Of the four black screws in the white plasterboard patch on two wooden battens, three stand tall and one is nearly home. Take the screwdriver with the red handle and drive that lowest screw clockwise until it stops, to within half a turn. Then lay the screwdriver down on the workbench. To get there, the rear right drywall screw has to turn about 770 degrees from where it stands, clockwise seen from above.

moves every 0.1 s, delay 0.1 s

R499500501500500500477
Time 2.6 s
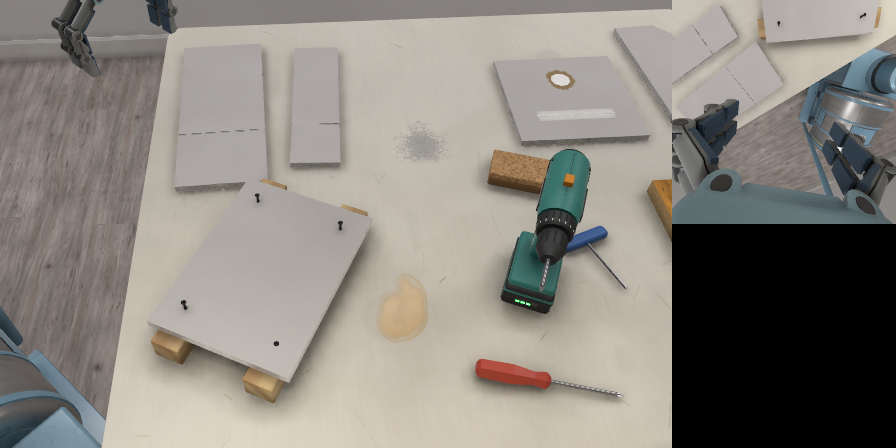C551 R427637444500600500435500424120

R505500497500501500500
R513500490500503500474
R524501481500505500500
R533503474500505499495
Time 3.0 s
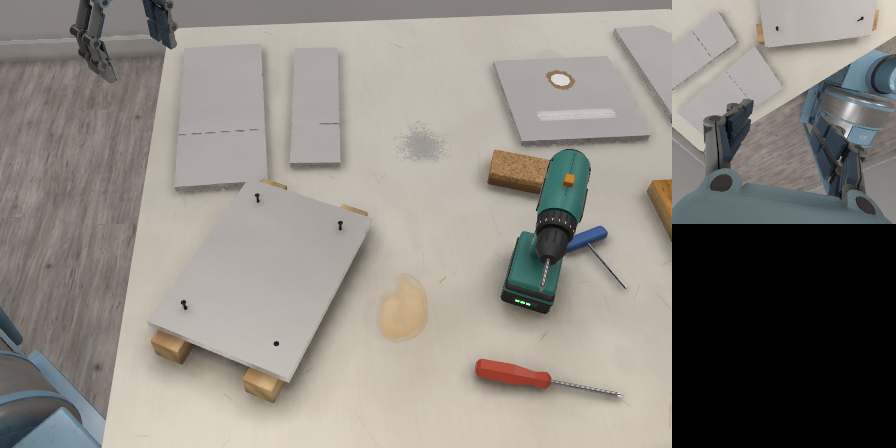C551 R431637441500600501433500426091

R539505470500504498500
R541507468501503498494
R542509467501502497500
R543510467500500497494
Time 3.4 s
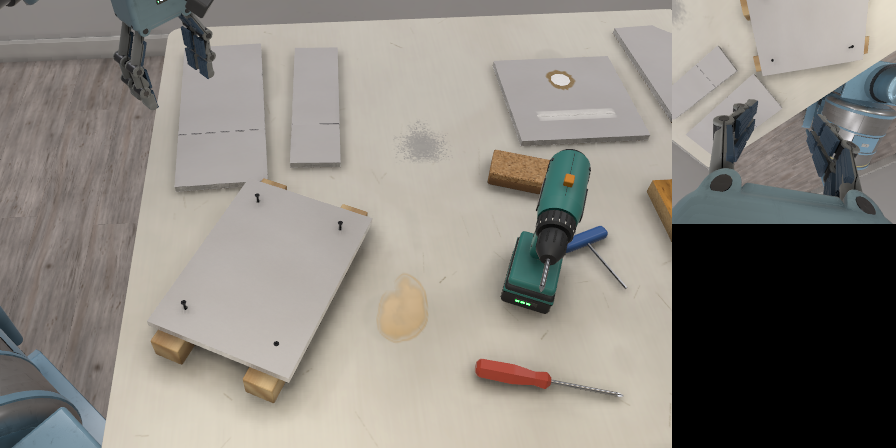C551 R447639428501600502429502430080

R543511468500498496500
R543513467500497496495
R542514467500496496500
R542516468499495495494
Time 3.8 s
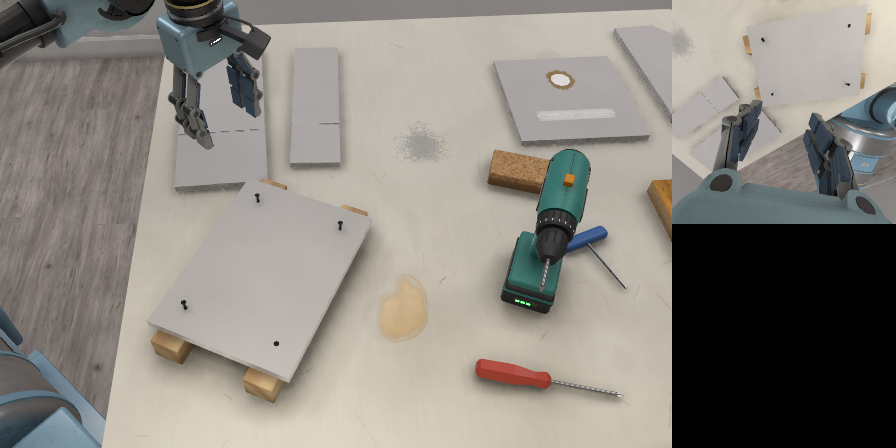C551 R465644415505600503431506428070

R542516469499494495500
R541517469498493495495
R542518469498492495500
R541519469498491494495
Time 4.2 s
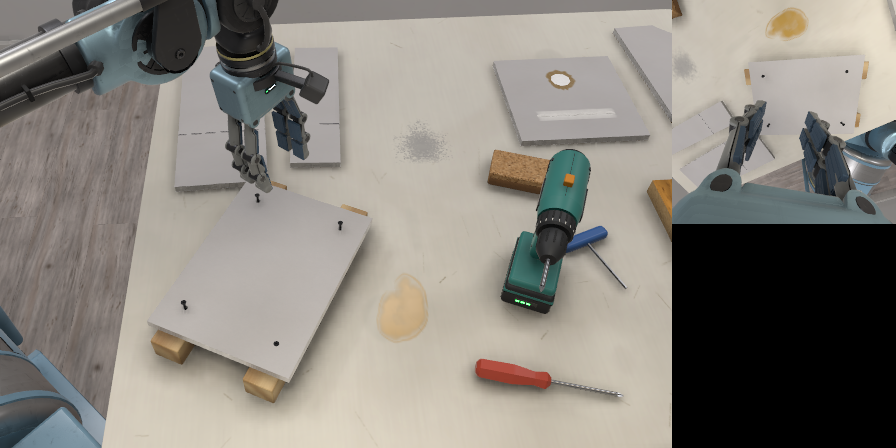C551 R482651402511599503438509422059

R541519469497490494500
R541519470497490495500
R542520470496490495500
R542521470496490495500
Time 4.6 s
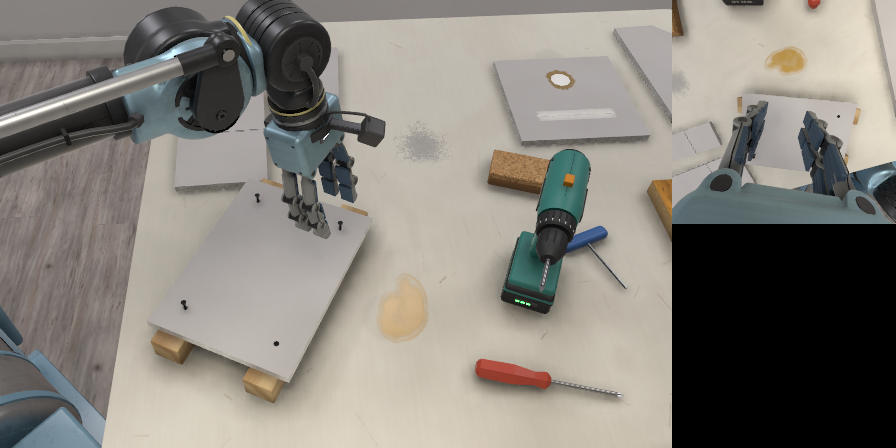C551 R499659389516599502450510414054

R541522471496489495500
R541523471495489495500
R541524472495489495500
R541524472495489495500
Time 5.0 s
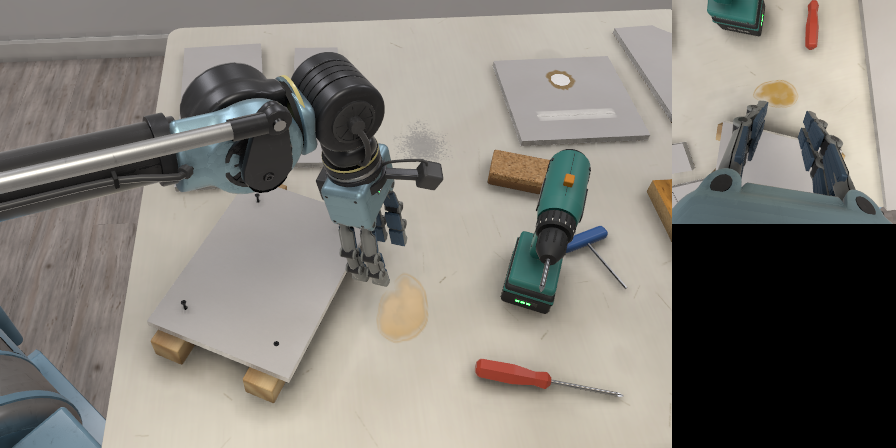C551 R516669377523597500464508407054

R541524473495489495500
R541525473494490496500
R539524476495492497500
R535522479496494497500
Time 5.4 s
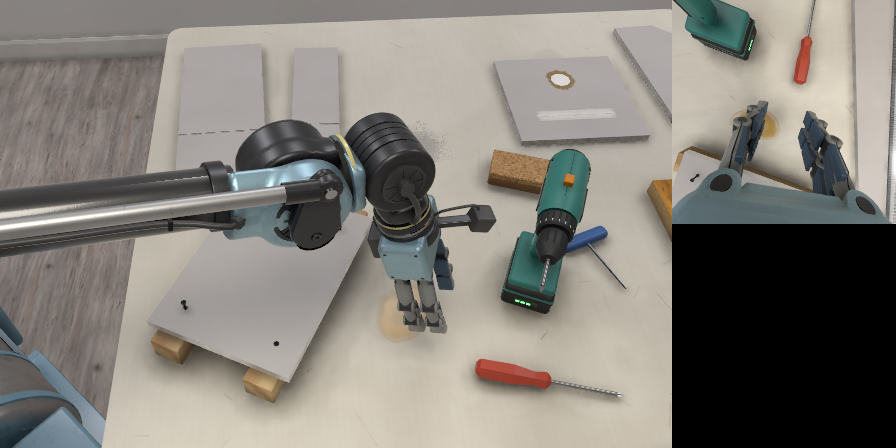C551 R533679366528596497478503402054

R530520483497496498500
R527519485497499499500
R524516489
R520513492499501499500
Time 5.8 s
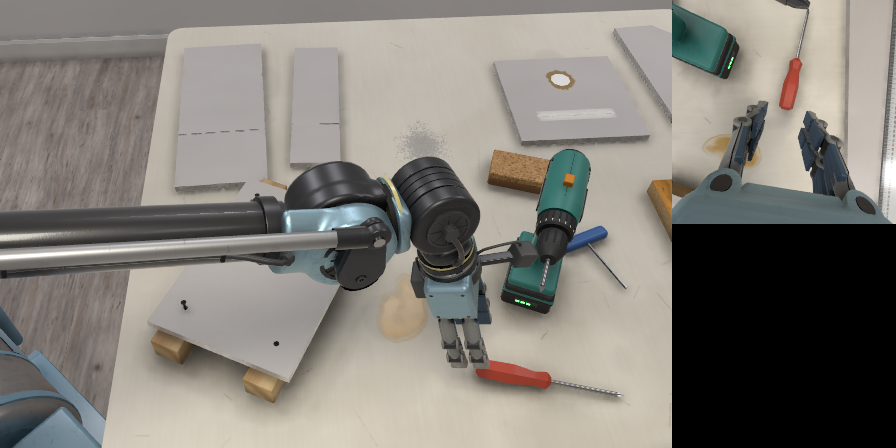C551 R546688359530595495482500402054

R513509496500501499500
hold
R500500501
hold
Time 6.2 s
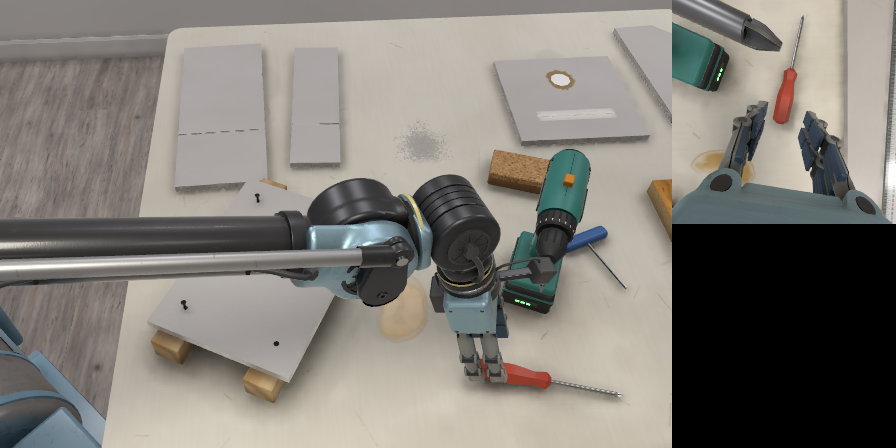C551 R551691357530595494481500402054

hold
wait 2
R498498502
hold
hold
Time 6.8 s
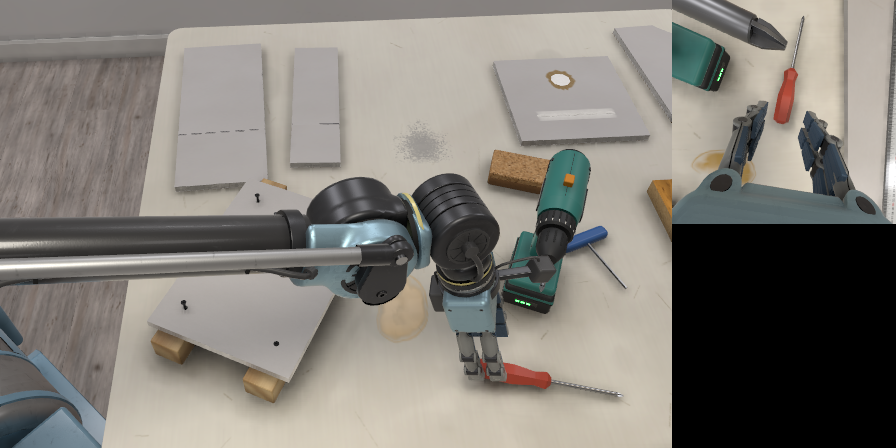C551 R550691357530595494481500402054

hold
R502504500
R504509500
R508515500
R510518500500499500494
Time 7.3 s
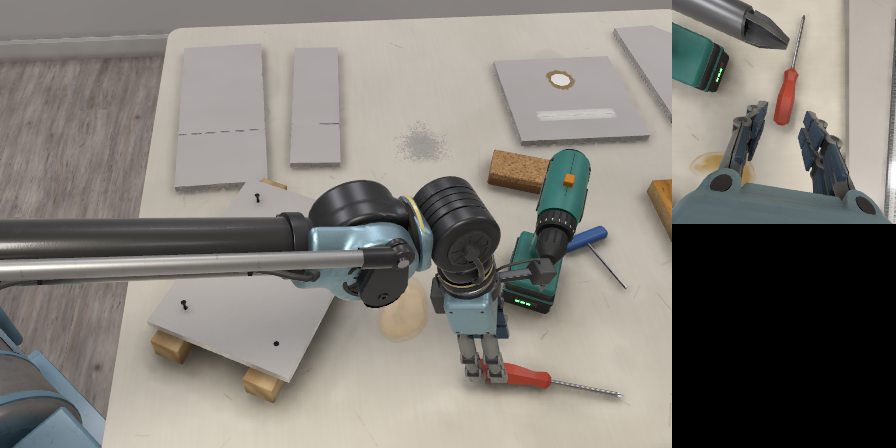C551 R551693357530595494481500402054

R513520498
R513517498500500500491
R512512498
R509508499
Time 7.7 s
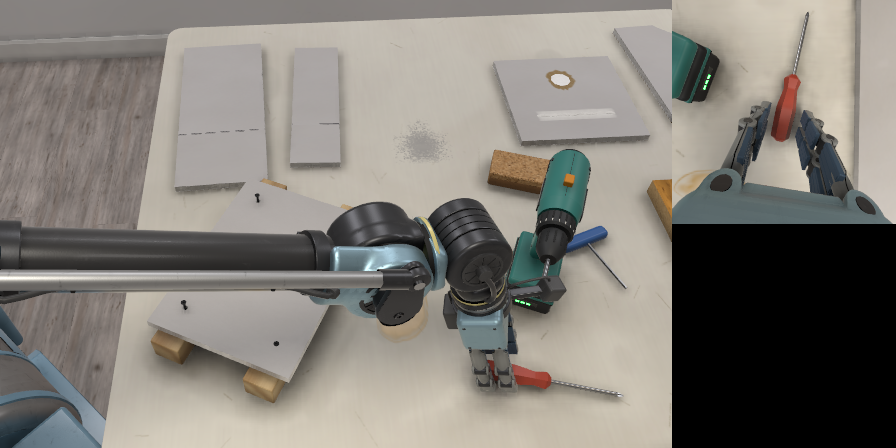C551 R556701357530595495482500402044

R505504500
hold
hold
R499499501500500500492
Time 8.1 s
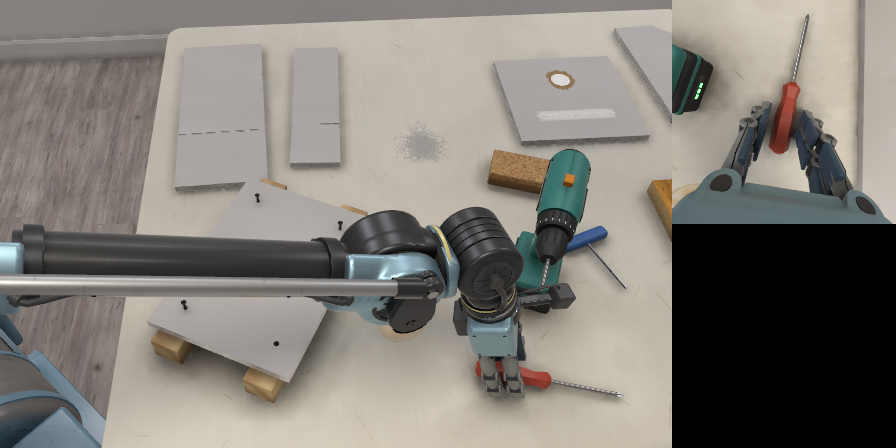C551 R559703356530595495482500402044

hold
hold
hold
R500500501500500499464
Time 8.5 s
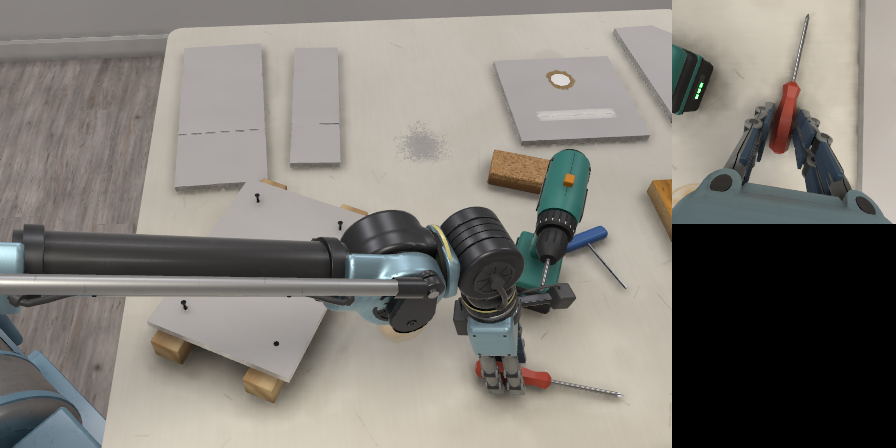C551 R559703356530595495482500402036

hold
hold
R499500501
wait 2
R490492502500499500500
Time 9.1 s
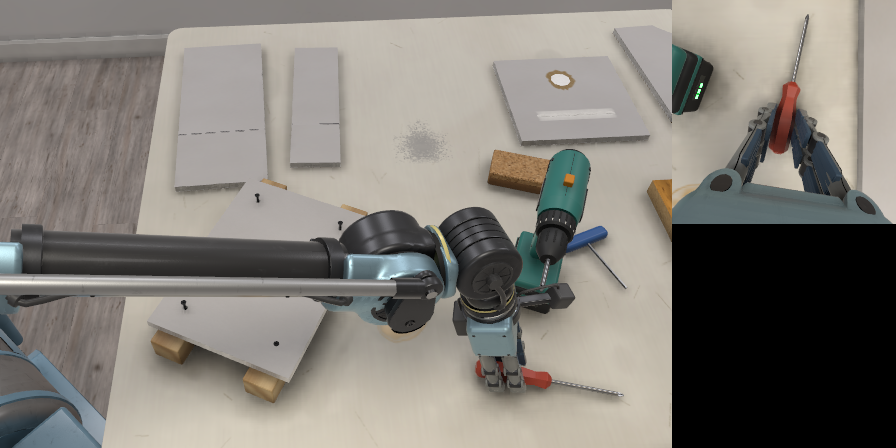C551 R559703356531595495482500402029

R480484503499498500500
R469474504495493501500
R465470503491488501500
R463468502487483502500
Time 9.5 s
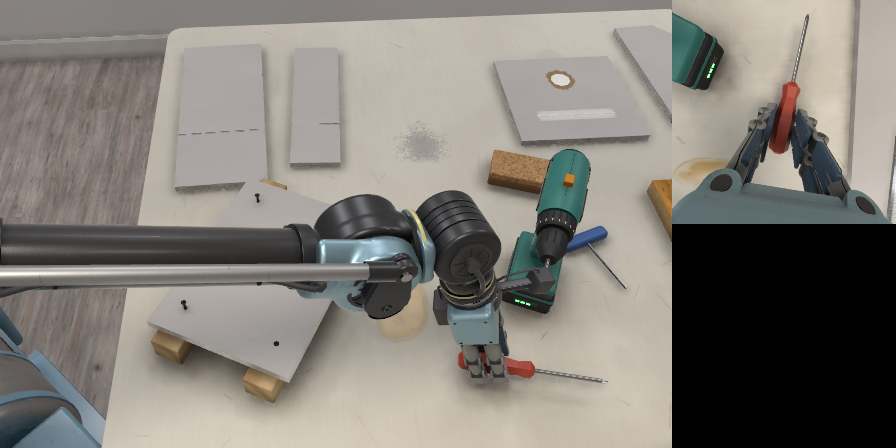C551 R550696357530595493488496401029

R465470501484481503500
R469472500483479503500
R470474500482479503500
R472475499482479504500
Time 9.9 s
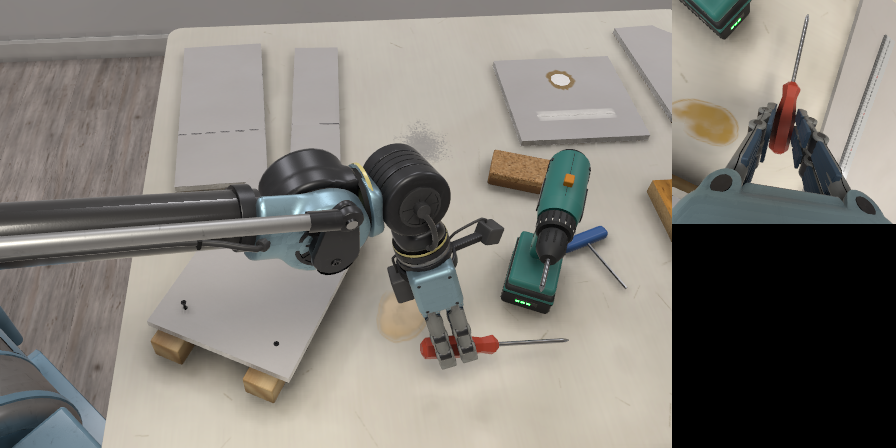C551 R537684357531593480516474405029

R473477500482480505500
R476479499482480505500
R477480499481480505500
R478482499481480505500
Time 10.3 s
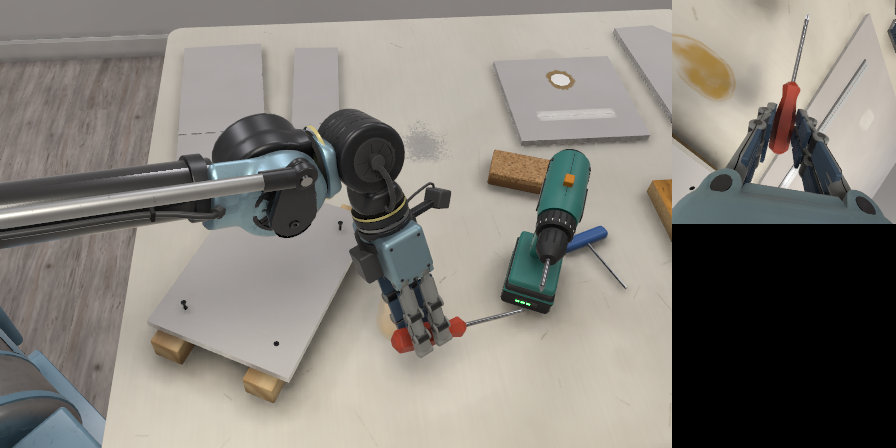C551 R526675356534588466544454423029

R478483499481481505500
R480484499481481506500
R481485499481482507500
R482487499480483507500
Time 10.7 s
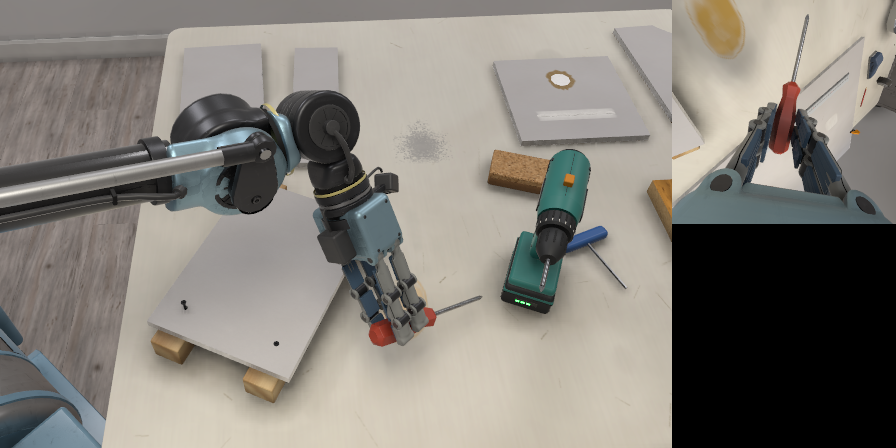C551 R518669355538580454566441453029

R482488499479483507500
R484490500479483507500
R485491500479484507500
R485492500479485508500
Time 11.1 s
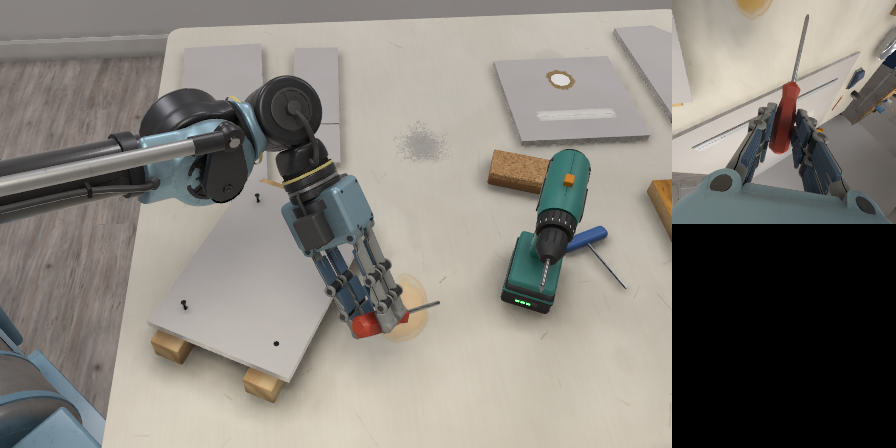C551 R512664354544568442579439489029

R486494500478486508500
R488496500477487508500
R489497501477488509500
R490499501477489509500
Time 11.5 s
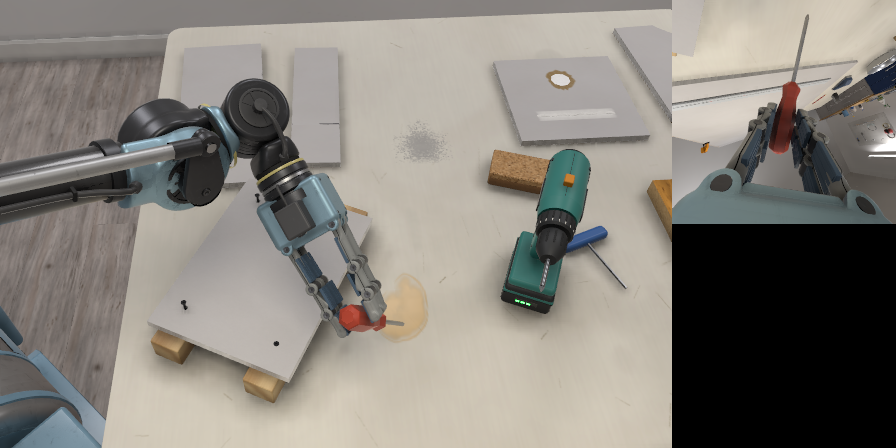C551 R506662354550553432584451523029

R491502501476490509500
R492505501476492510500
R493507501476494510500
R495509501477496510500
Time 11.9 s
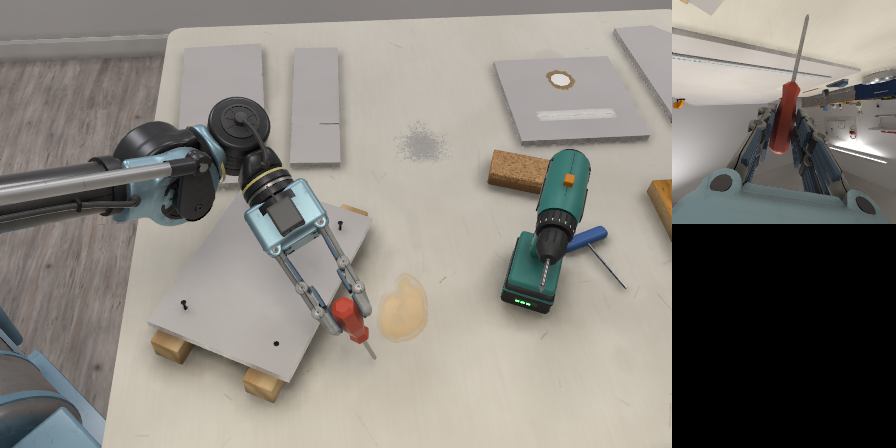C551 R503664354554536424584474547029

R497511502478497509500
R499512502484498507500
R499512501490499504500
R499507501495500502500
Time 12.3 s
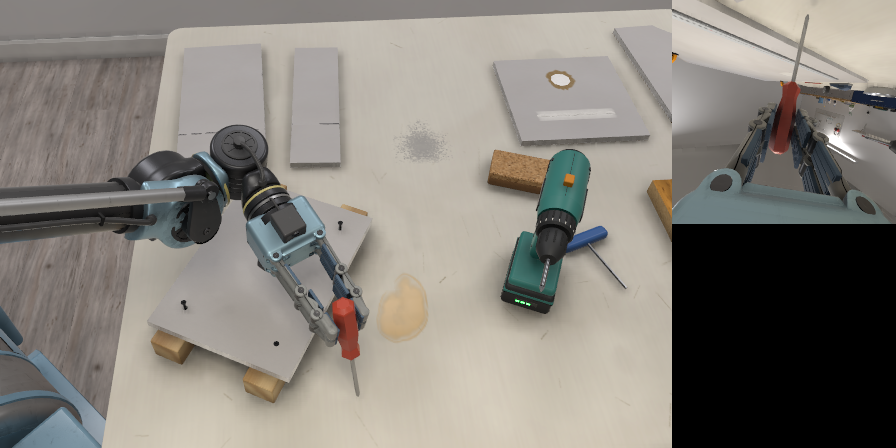C551 R502668354554520418584497555029

hold
hold
R499499501
hold
